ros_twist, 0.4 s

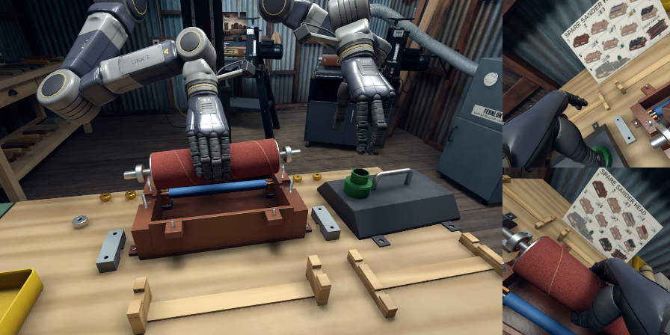R 451 -2 139, -1 2 -100, 100 6 0, 66, tips 15 9 125, 21 90 126, 4 90 126, -12 90 121, -28 99 105. L 509 248 208, 0 -2 -100, -100 0 0, 96, tips 15 9 124, 24 -101 126, 6 -102 125, -10 -40 66, -21 -39 59. Base. Camera 936 -27 397, -86 16 -48, 19 98 0

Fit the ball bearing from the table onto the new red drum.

right_twist: {linear: {x: 0.000, y: 0.005, z: -0.051}, angular: {x: -0.01, y: 0.01, z: -0.03}}
right_gripper: {position: 0.050}
right_thumb: {thumb_x: 0.004, thumb_y: 0.000, thumb_z: 0.000}
right_index: {index_x: 0.000, index_y: 0.000, index_z: 0.000}
right_middle: {middle_x: 0.000, middle_y: 0.000, middle_z: 0.000}
right_ring: {ring_x: 0.000, ring_y: 0.000, ring_z: 0.000}
right_little: {little_x: 0.000, little_y: 0.000, little_z: 0.000}
left_twist: {linear: {x: 0.001, y: 0.002, z: 0.002}, angular: {x: 0.03, y: -0.01, z: -0.01}}
left_gripper: {position: 0.095}
left_thumb: {thumb_x: 0.000, thumb_y: 0.000, thumb_z: 0.000}
left_index: {index_x: 0.000, index_y: 0.000, index_z: 0.000}
left_middle: {middle_x: 0.000, middle_y: 0.000, middle_z: 0.000}
left_ring: {ring_x: 0.000, ring_y: 0.000, ring_z: 0.000}
left_little: {little_x: 0.000, little_y: 0.000, little_z: 0.000}
cmd_vel: {linear: {x: 0.000, y: 0.000}, angular: {z: 0.000}}
